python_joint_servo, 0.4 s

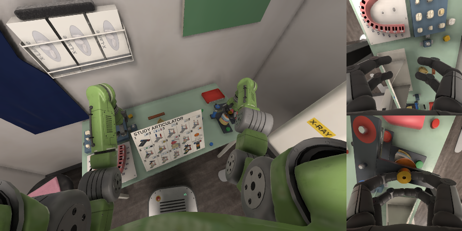R joints 29 28 52 1 34 -102 158, 555 -447 941, -3 6 -100, -91 -42 0, 20, tips 18 -18 130, 18 19 130, -18 6 126, -18 -6 126. L joints 3 -28 91 51 117 152 -64, 463 219 1066, 0 0 -100, 100 4 0, 49, tips 18 32 130, 18 -32 131, -18 -32 130, -18 32 131. Torso joints 830. Base. Head -7 56. Camera 104 -9 1665, 56 -7 -83, -12 -99 0
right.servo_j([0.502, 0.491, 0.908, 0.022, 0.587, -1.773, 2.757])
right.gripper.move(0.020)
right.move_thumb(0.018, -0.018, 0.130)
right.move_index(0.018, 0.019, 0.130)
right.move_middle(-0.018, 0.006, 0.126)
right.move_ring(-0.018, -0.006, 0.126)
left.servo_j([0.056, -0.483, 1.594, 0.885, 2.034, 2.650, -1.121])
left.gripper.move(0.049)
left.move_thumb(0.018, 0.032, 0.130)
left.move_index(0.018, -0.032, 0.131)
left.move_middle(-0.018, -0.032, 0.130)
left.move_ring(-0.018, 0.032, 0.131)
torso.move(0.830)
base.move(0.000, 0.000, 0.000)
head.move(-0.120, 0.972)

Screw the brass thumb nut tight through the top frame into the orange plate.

right.servo_j([0.505, 0.487, 0.914, 0.020, 0.600, -1.776, 2.808])
right.gripper.move(0.006)
right.move_thumb(0.019, -0.001, 0.120)
right.move_index(0.017, -0.006, 0.116)
right.move_middle(-0.018, -0.005, 0.119)
right.move_ring(-0.018, 0.005, 0.119)
left.servo_j([0.056, -0.484, 1.595, 0.885, 2.033, 2.650, -1.121])
left.move_ring(-0.018, 0.032, 0.130)
